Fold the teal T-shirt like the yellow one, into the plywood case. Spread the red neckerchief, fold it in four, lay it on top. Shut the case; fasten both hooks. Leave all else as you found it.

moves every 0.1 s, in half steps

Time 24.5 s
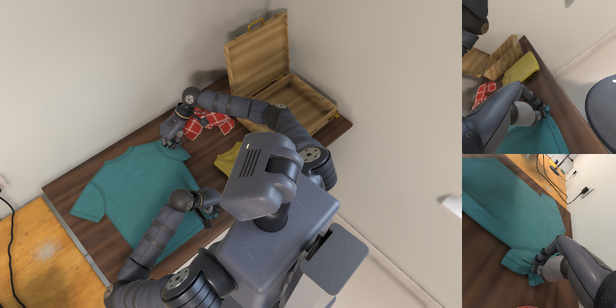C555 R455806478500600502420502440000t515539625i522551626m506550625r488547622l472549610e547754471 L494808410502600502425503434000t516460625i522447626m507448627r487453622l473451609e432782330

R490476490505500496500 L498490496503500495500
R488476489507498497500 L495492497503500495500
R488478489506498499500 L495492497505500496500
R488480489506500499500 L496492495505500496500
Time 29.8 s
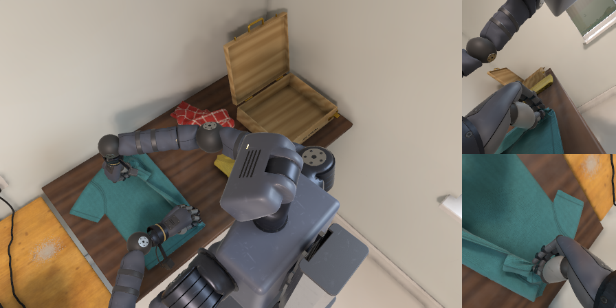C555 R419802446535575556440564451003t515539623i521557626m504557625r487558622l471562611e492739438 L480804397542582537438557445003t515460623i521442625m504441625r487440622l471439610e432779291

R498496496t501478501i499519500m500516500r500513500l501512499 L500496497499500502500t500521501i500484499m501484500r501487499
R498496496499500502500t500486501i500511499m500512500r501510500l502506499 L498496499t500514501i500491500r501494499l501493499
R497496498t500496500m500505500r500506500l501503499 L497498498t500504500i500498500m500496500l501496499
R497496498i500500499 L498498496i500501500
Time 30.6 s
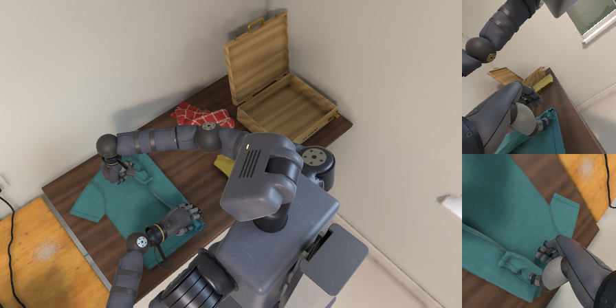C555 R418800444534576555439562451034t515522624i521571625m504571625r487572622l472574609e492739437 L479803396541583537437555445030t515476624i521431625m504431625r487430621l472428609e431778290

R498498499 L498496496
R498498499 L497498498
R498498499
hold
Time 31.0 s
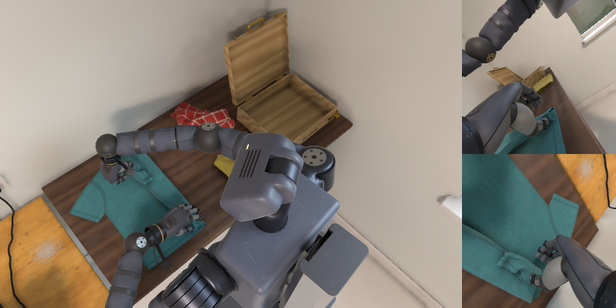C555 R417800444534576555439562451034t515522624i521571625m504571625r487572622l472574609e491738436 L478802396541584536437555445030t515476624i521431625m504431625r487430621l472428609e430777290

hold
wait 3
R505498503494502505500 L502498501495500504500
R508494506488502511500 L503496502492500509500
R510494510484502513500e530496548 L504496505489500512500
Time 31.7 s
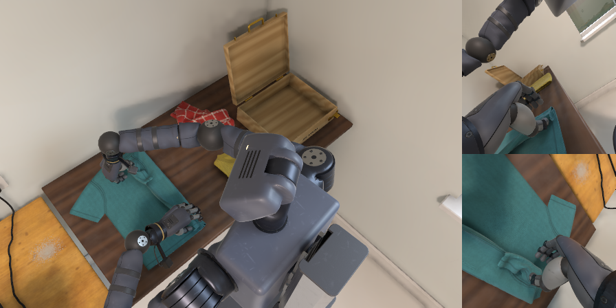C555 R418799444531580551437558448034t515522624i521571625m504571625r487572622l472574609e494739441 L478802396538586534435551443030t515476624i521431625m504431625r487430621l472428609e429776291

R512496511481500513500 L505496503488500514500
R514494512480500515500 L502496501487500515500
R515494510479502517500 L503496502487500515500
R514496512476502517500 L502496504486500517500
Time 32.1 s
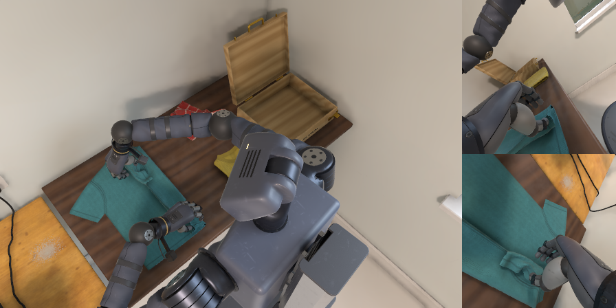C555 R420799446521590538430541441034t515522624i521571625m504571625r487572622l472574609e503741451 L479802396528593525431538439030t515476624i521431625m504431625r487430621l472428609e426775296

R514496515476502517500 L504496505486500517500
R515498513475500519500 L504498505487500515500
R514498512475500519500 L505500503487500515500
R515500513472500519500 L505498503487500515500
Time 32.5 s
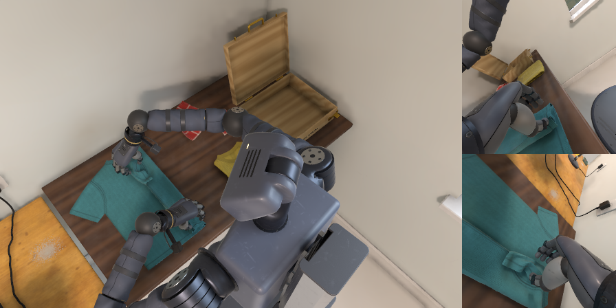C555 R423798448508598520426519436034t515522624i521571625m504571625r487572622l472574609e513746459 L479801397517598515427522435030t515476624i521431625m504431625r487430621l472428609e423774304

R517502514471500521500 L505498503487500515500
R517504517472500522500 L504502505488500514500
R516504516472500522500 L504502505488500514500
R515506513474498521500 L505502503488500514500
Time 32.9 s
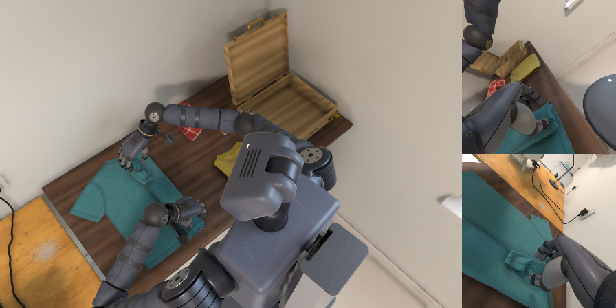C555 R426799451491600499425493434034t515522624i521571625m504571625r487572622l472574609e524754462 L479802397506600505425508434030t515476624i521431625m504431625r487430621l472428609e422774312

R512508511476498517500 L505504503489500512500
R510510510480500515500 L502506504492500509500
R507510505484500513500 L502504501493500507500
R503512502490500510500 L500506500494502508500
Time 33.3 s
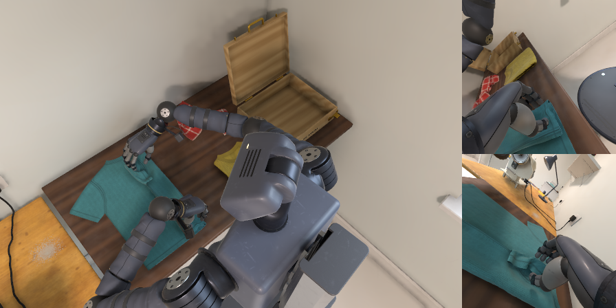C555 R427801452479596483428473437034t515522624i521571625m504571625r487572622l472574609e529761461 L480803398498600498425497434030t515476624i521431625m504431625r487430621l472428609e423774319

R502514501493500507500 L500508500495500507500
R502514501494500505500 L502510501497500505500
R500516500497498505500 L502512501498500503500
R498516499498500503500 L500512500
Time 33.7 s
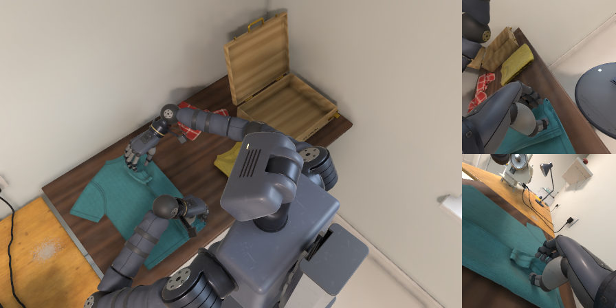C555 R427804453475594478429467437034t515522624i521571625m504571625r487572622l472574609e530764460 L480805398494600495425492434030t515476624i521431625m504431625r487430621l472428609e423775321

R500514497 L501510498497500500500
R500506497499500502500
R500502500
hold
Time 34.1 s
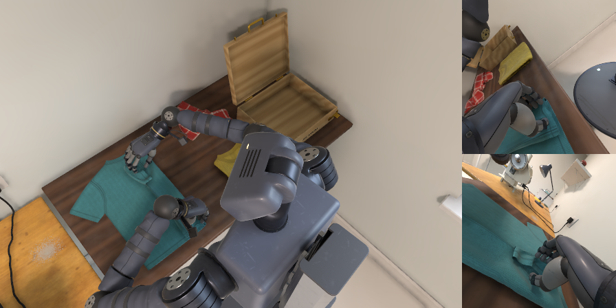C555 R427806452474594477430465438034t515522624i521571625m504571625r487572622l472574609e530765459 L480806398494600494425491434030t515476624i521431625m504431625r487430621l472428609e423775321

hold
Rt500504500i500497500m500496500r500495500l500496500 L500494500
R498500499i500496500r500494500l500495500 L498490499
Rt500504500m500495500r500494500l500495500 L498488499
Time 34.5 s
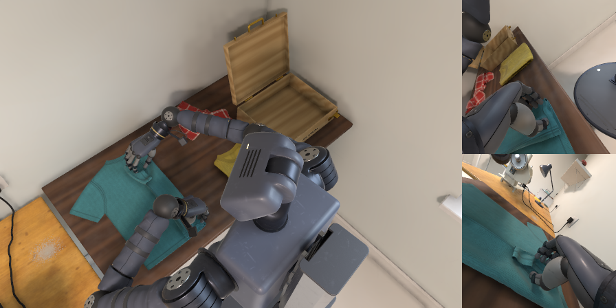C555 R427806452474594477430465438028t515526624i521568625m504568625r487567622l472570609e530765459 L480805398494600494425491434030t515476624i521431625m504431625r487430621l472428609e423775321

R498502499t500504500i500496500m500495500r500494500l500495500 L497488500
R498502499i500496500m500495500r500494500l500495500 L499488502503500500500
R498502499t500504500i500496500m500495500r500494500l500495500 L500488500
Rt500504500i500496500m500495500r500494500l500495500 L498488499
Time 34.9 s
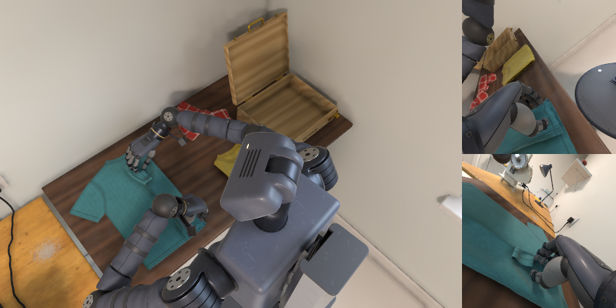C555 R427806452474594477430465438018t515530624i521563625m504562625r487560622l472564609e529765458 L479802398494600495425492434030t515476624i521431625m504431625r487430621l472428609e422774322

R500500497t500504500i500496500m500495500r500494500l500495500 L498486499
R498502499t500504500i500496500m500495500r500494500l500495500 L500486500501500498500
R498502499501500498500t500504500i500496500m500495500r500494499l500495500 L500488500
R498500499t500504500i500496500m500495500r500494499l500495500 L500488500
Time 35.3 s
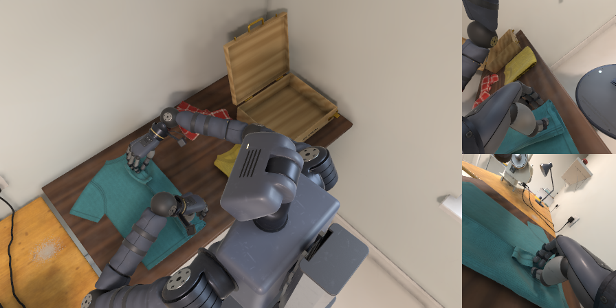C555 R426807452474594478429466438008t515534624i521559625m504556625r487553622l472558609e529765458 L479799398495600496425493434030t515476624i521431625m504431625r487430621l472428609e422773322

R498500496t500504500i500496500m500495500r500494500l500495500 L500488500
Rt500504500i500496500m500495500r500495500l501494500 L500488500501500498500
R498502499t500504500i500495500m500495500l501494500 L497488500
R498502499t500504500i500495500m500495500 L497488500
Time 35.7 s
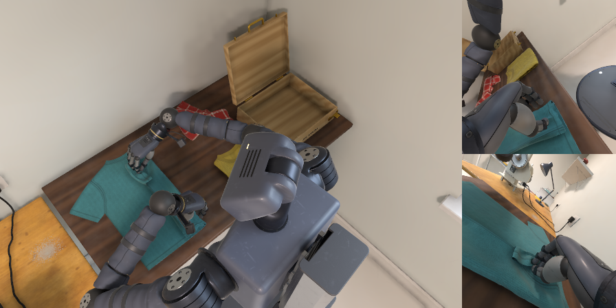C555 R426807451474594478429466438000t516539624i521554625m504550625r487547621l472551609e529765458 L479797398495600496425494434030t515476624i521431625m504431625r487430621l472428609e421772322

Rt500505500i500495500m500496500l500497500 L498488499
Rt499505500i500495499 L500492500
Rt499506500i500495499
Rt500506499
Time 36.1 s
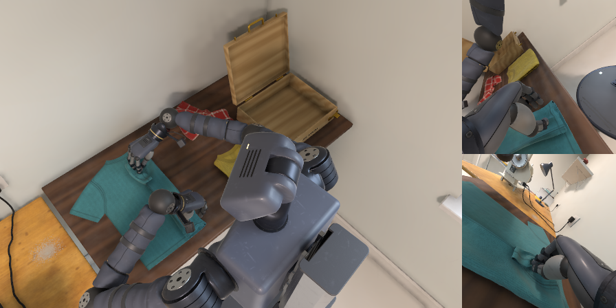C555 R426807451474594478429466438000t515541626i522551626m504548626r487547621l472549609e528765458 L479795398495600496425494434030t515476624i521431625m504431625r487430621l472428609e420771323

R498500499t501509496i499495498m500497498
Rt503523489i498487494m501493496
R500500500t505536480i497480490m501489493
Rt506538478i498477489m501489494
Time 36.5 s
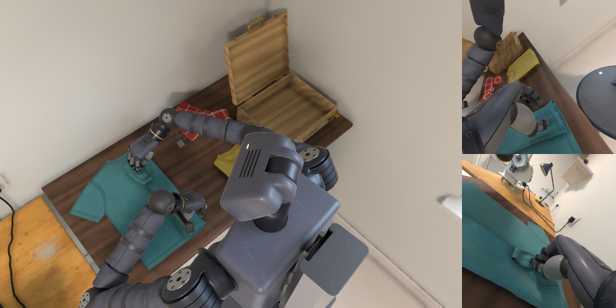C555 R426807451474594478429466438000t515546623i522551626m505546625r487547621l472549609e528765458 L479795398495600496425494434030t515476624i521431625m504431625r487430621l472428609e420771323

Rt506535479
hold
Re499494504
R500496497501498498500 L493492495501500498500
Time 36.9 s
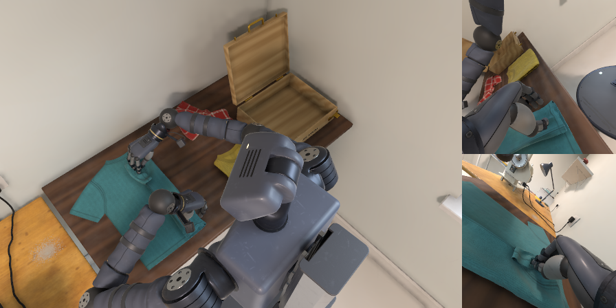C555 R426807451474594478429466438000t514547623i521551626m505546625r487547621l472549609e528765458 L479795398496600496425494434030t515476624i521431625m504431625r487430621l472428609e420771323

R498492499505498496500 L482484490502500497500
R496488495509498494500 L473476483503498495500
R496484495513498492500 L467472482503496495500
R496484492515498493500 L462470481502498497500
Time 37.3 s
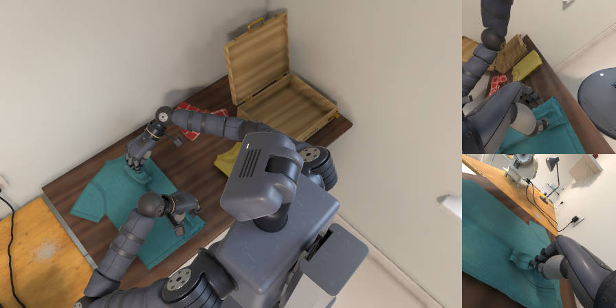C555 R425804450479597485429475434000t514547623i521551626m505546625r487547621l472549609e527761459 L472790394499600499426498432030t515476624i521431625m504431625r487430621l472428609e418768317

R496484492516498491500m500490494 L457470482502498497500
R493484493516498491500 L454474482502498497500
R491486492516498491500 L449480482501496498500
R492488490516496491500t501496501i500499499m499504500r500504500l500503500 L447482482
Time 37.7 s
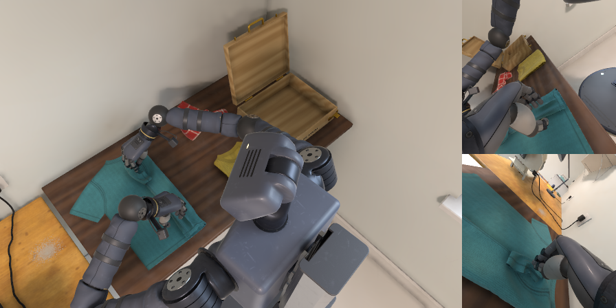C555 R424801449486599497429487431000t514547623i521551626m505546625r487547621l472549609e524757461 L462784390501600500428501431030t515476624i521431625m504431625r487430621l472428609e414763308

R492488490516496491500l500504500 L445484484500498500500
R492490490516496491500t501498501i500498499 L445486488500498500500
R492492490516496491500t503523490i498484493m501496497 L445488488
R491492489515498493500t503523490 L446490490499498502500
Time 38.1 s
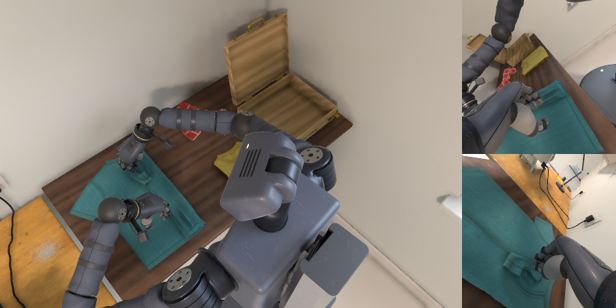C555 R422799447492599508431500428000t515548623i522553626m504549625r487551621l472553609e520753460 L450781387501600501429501430030t515476624i521431625m504431625r487430621l472428609e413758300

R492494490515498493500t501511495i499490496m500498499 L450494492
R493496493512498494500t500501499i499495498m499500500 L456496494500498500500
R493496493511498495500t500497500i499497499m499501501 L462498495
R496498495507498497500 L475500497
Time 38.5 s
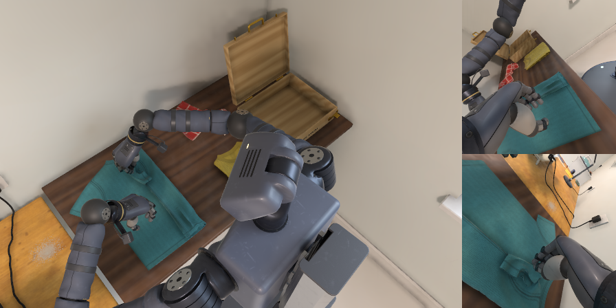C555 R421798446496598517432510427000t515546623i522554626m504549625r487551621l472553609e516750459 L440781386501600501429501429030t515476624i521431625m504431625r487430621l472428609e412755296

Rt500499499 L491500499
Ri500496499
Ri500497499
hold
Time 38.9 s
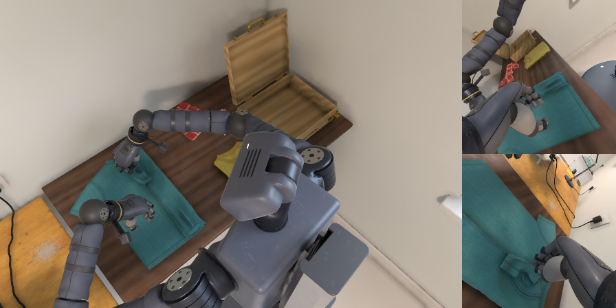C555 R421798446496598517432510427000t515544622i522552626m504549625r487551621l472553609e516749459 L440781386500600500429501429030t515476624i521431625m504431625r487430621l472428609e412754296

R505500503495500504500t500497501i500501500m499505501r500503501l500503500
R511500505487502508500t499487501i501511501m499509500r500509501l499509500
R518500510480502511500t499478502i501514501m499519501r500514500l500517500
R518500510478502514500t500480501i500515500m500519501r500517500l500516500
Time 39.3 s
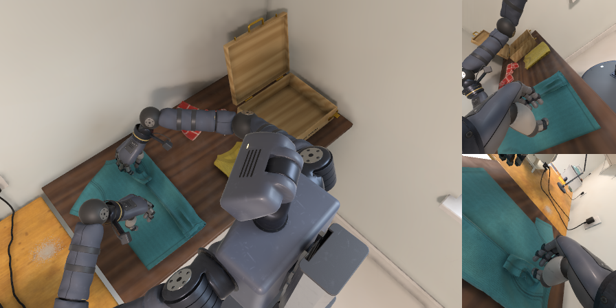C555 R423798447490599507431498427019t514529624i523563627m503562626r487562622l472565610e520752461 L440781386500600500429501429030t515476624i521431625m504431625r487430621l472428609e412754296

R519502511477504516500i499512499m501514500r500512499l501511500e542524512
R519502511474504516500r500508500l501506500
R519502511474502516500r500503500
R519504511474502516500i499501500
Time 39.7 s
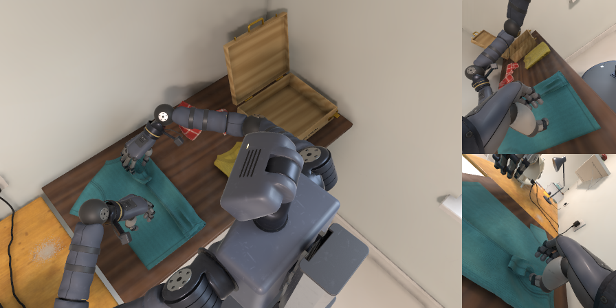C555 R427799448478597488431476431037t514521624i522573626m504572625r487572622l473573610e529759462 L440781386500600500429501429030t515476624i521431625m504431625r487430621l472428609e412754296

R519504511477504516500t501500500m500499500
R518504510478504514500t501501501i499499500
R516504509479502512500
R513504506482502512500t500501500
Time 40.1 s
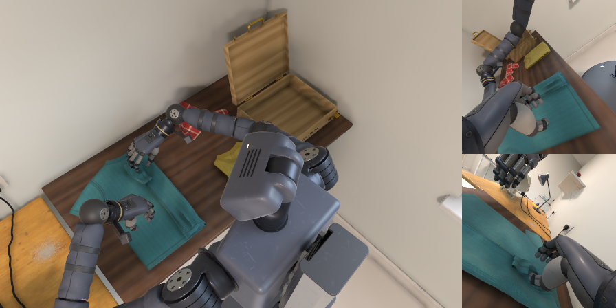C555 R430799450467591473433458439035t515522625i521572626m504571625r487572622l473574610e535765461 L440781386500600500429501429030t515476624i521431625m504431625r487430621l472428609e412754296

R509506504486502510500
R509506504488500506500
R506506502492500504500
R503510500
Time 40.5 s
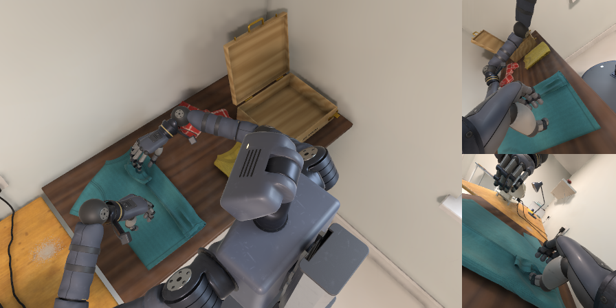C555 R432801450463587467435450443035t515522624i521572626m504571625r487572622l473574610e538769459 L440781386500600500429501429030t515476624i521431625m504431625r487430621l472428609e412754296

R498514499
R498522499
R498522499
R498518499
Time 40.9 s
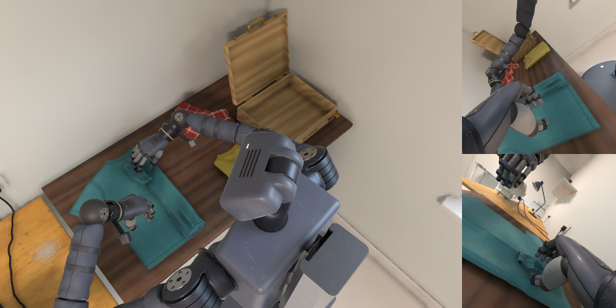C555 R431805450463587467435450443035t515522624i521572626m504571625r487572622l473574610e537770458 L440781386500600500429501429030t515476624i521431625m504431625r487430621l472428609e412754296

R497510498
R496504495
R493500493
R490500490
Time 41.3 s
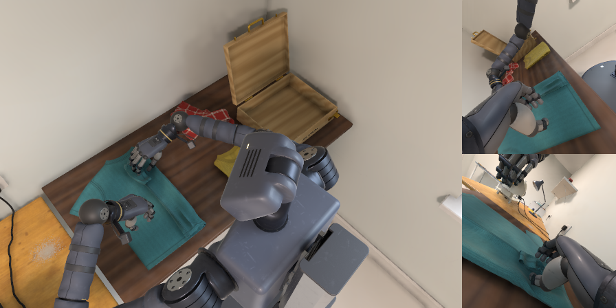C555 R430806449463587467435450443034t515522624i521572626m504571625r487572622l473574610e536770457 L440781386500600500429501429030t515476624i521431625m504431625r487430621l472428609e412754296

R488500489
R488500489
R488500489
R486500488
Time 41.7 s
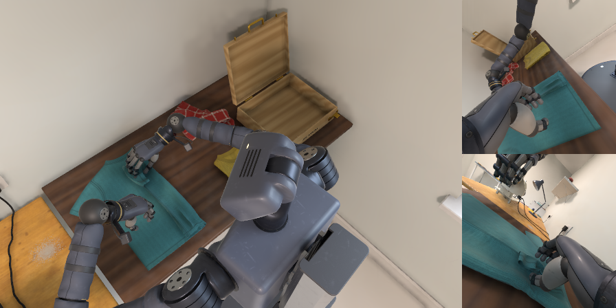C555 R427806447463587467435450442035t515522624i521572626m504571625r487572622l473574610e534771456 L440781386500600500429501429030t515476624i521431625m504431625r487430621l472428609e412754296

R488500489
R490500490e492496501
R493500493
R497500498
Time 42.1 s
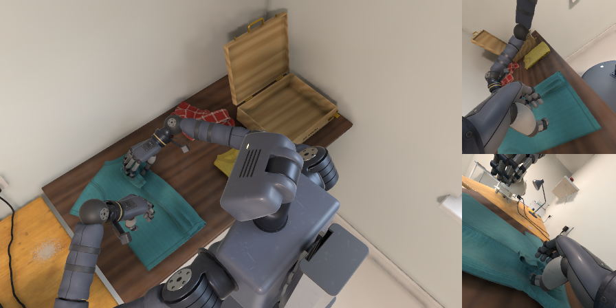C555 R425806445463587467435450443035t515522624i521572626m504571625r487572622l473574610e532770456 L440781386500600500429501429030t515476624i521431625m504431625r487430621l472428609e412755296

hold
hold
R507500505t501500501
R512500511
R515502513
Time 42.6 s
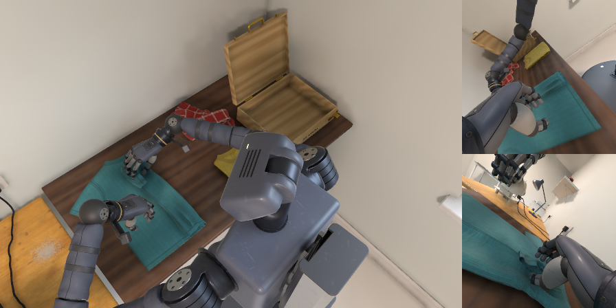C555 R427806446463587467435450442034t515523625i521572626m504571625r487572622l473574610e533770456 L440781386500600500429501429030t515476624i521431625m504431625r487430621l472428609e412754296

R517502514499500502500
R515500513t500499500
R514500512
R512502511
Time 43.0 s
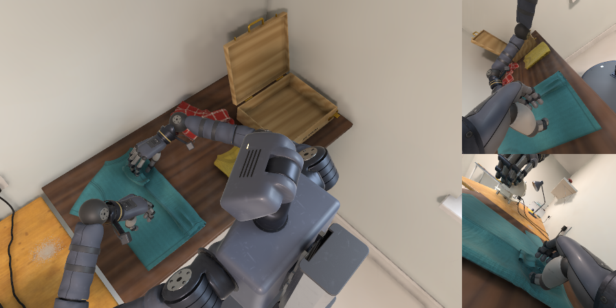C555 R430806449462586467435450443033t516523625i521572626m504571625r487572622l473574610e535771457 L440781386500600500429501429030t515476624i521431625m504431625r487430621l472428609e412754296

R509500508
R507494505t499498500
R503492502t499497499
R502494501
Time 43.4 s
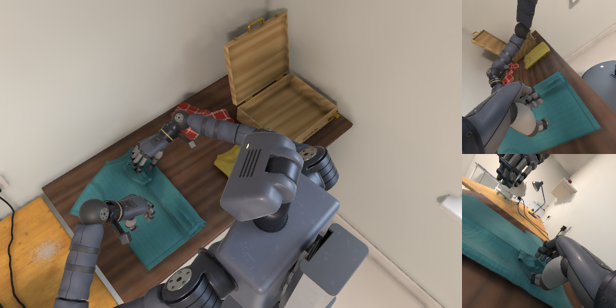C555 R431805450462586467435450443034t515522625i521572626m504571625r487572622l473574610e537770458 L440781386500600500429501429030t515476624i521431625m504431625r487430621l472428609e412754296

Rt500500499
Rt500501500
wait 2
R495498497
R491498492
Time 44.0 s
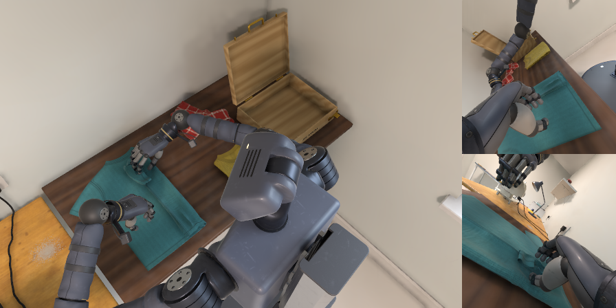C555 R431805450462586467435450443034t515522624i521572626m504571625r487572622l473574610e537770458 L440781386500600500429501429030t515476624i521431625m504431625r487430621l472428609e412754296

R488498489
R486498485501502498500
R484500484
R483500486500500500500
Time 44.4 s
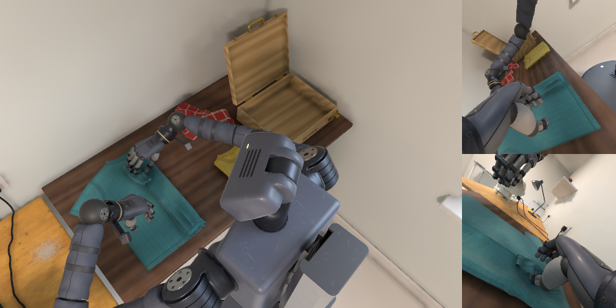C555 R428804447463587467435450443034t515522624i521572626m504571625r487572622l473574610e534770457 L440781386500600500429501429030t515476624i521431625m504431625r487430621l472428609e412754296

R485500487
R485500487
R486500488
R490498490
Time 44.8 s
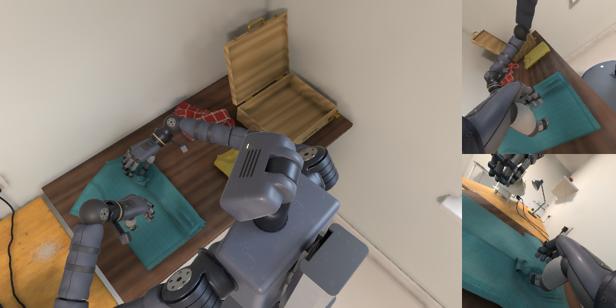C555 R425805444463587467435450443034t515522624i521572626m504571625r487572622l473574610e531770455 L440781386500600500429501429030t515476624i521431625m504431625r487430621l472428609e412754296

hold
R498500499
hold
hold
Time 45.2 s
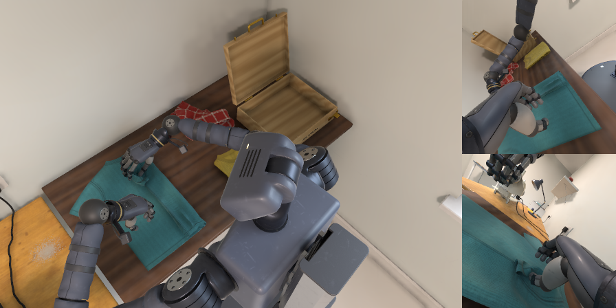C555 R424804444463587467435450443034t515522624i521572626m504571625r487572622l473574610e531770455 L440781386500600500429501429030t515476624i521431625m504431625r487430621l472428609e412754296

R498502499505500496500t500503501i500494500m500495500r500495500l500498500
R498504499510500490500t500504501l500497500
R498504499512500486500t500505500i500494500m500494500r500494500l500496500e493478514
R497504498513500485500t500503499m500499499r500494500l500494500
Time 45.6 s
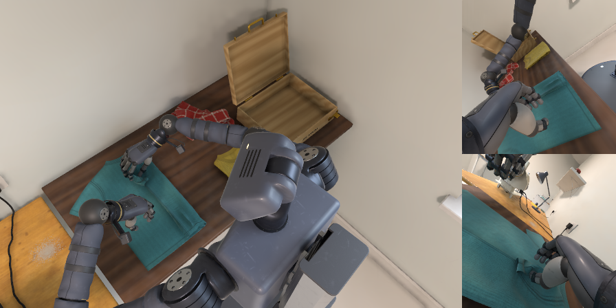C555 R424806444470592473431460440024t515526625i521565626m504566625r487566622l473570610e530768456 L440781386500600500429501429030t515476624i521431625m504431625r487430621l472428609e412755296

R497502498514500483500t500509498i500494499m500497499r500493500l500491500
R496502495517500483500t500502500i500499500m500499500r501500500l500498499
R496502495517500483500t500506499i500496499m500498500r500496500l500495499
R496502495514500483500t500498501i500502500m500500501r500503500l500503500
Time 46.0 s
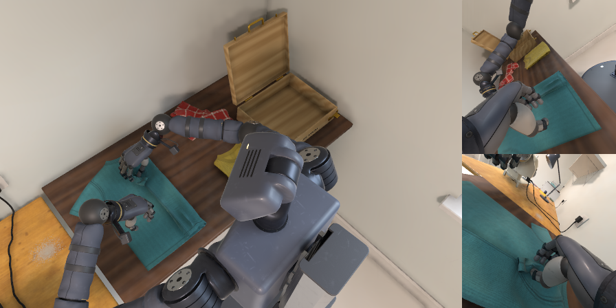C555 R423806443482597485427477436016t515532624i521562625m504564625r487562622l472564609e526762458 L440781386500600500429501429030t515476624i521431625m504431625r487430621l472428609e412755296

R495502497513500485500
R497500498511500488500l500503500
hold
hold
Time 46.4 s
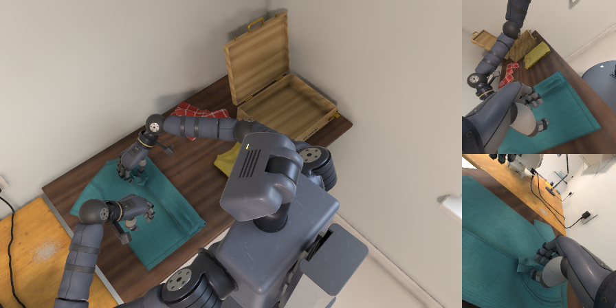C555 R423807443489599491426486435020t515530625i521564625m504564626r487565622l472567609e522759458 L440781386500600500429501429030t515476624i521431625m504431625r487430621l472428609e412755296

hold
Rt500506500i500495500m500494500r500494500l500495500
R502502501
R502502501501498498500t500506500i500495500m500494500r500494500l500495500
R502502501t500505500i500495500m500494500r500494500l500495500
